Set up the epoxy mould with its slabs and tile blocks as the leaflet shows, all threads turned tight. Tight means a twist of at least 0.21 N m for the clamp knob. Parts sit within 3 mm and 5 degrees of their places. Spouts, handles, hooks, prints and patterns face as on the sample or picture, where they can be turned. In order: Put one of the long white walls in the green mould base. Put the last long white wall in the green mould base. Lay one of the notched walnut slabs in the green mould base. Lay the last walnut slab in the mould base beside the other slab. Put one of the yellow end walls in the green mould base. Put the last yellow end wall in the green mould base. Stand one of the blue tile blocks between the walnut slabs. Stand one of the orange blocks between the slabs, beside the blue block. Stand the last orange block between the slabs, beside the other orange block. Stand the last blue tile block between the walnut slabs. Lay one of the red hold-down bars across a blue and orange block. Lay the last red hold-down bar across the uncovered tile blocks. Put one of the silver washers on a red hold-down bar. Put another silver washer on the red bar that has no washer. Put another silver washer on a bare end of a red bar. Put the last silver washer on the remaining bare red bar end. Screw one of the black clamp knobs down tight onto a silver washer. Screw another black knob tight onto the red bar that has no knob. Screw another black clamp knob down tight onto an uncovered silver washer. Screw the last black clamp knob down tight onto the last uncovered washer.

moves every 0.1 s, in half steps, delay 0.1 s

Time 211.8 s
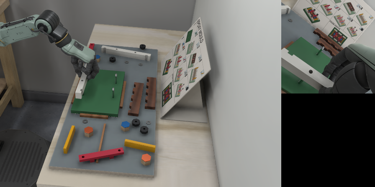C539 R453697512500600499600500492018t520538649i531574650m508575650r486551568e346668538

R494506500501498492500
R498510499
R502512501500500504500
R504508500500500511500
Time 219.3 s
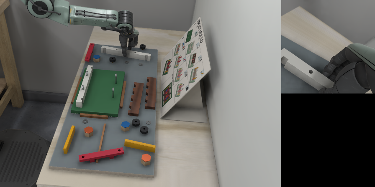C539 R494714588500600500523500597020t519536649i531575651m509575650r486548580e409637545

Rt501510497i499495498m499498498r500501498
Rt501514497i499493498m499497498r500500496
Rt501514496m499495498
Rm500495498r500500497
Rr500500497
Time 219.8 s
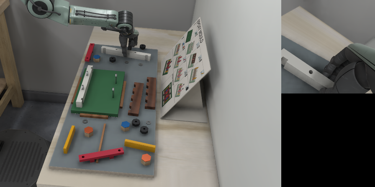C539 R494714588500600500523500597018t519538649i531574650m508575650r486548576e409637545

Rt502512497r500500497
Rr500501497
R500496500r500501497
R500478500
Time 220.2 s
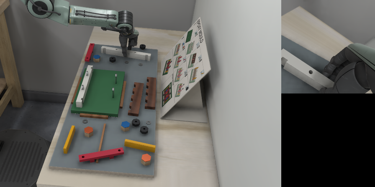C539 R494714588500600500523500597018t519538649i531574650m508575650r486549573e409637545

R500452500r500501497
R500424496500504500500
R496410483500508500500
R494422455500522500500r500501498
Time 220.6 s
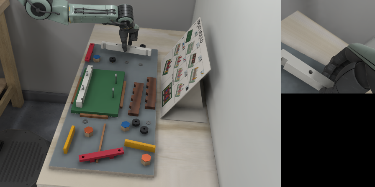C539 R494705587500600500524500597018t519538649i531574651m508575650r486550569e407639545

R490450426502538501500
R487476410501548503500
R487492405499550502500
R487500405499550502500
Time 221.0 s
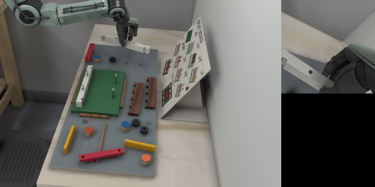C539 R492693571500600501552499585018t519538649i531574651m508575650r486551567e393647538

R488500406500550500500
R488500406498552499500
R487500405497552501500
R487500403497550501500
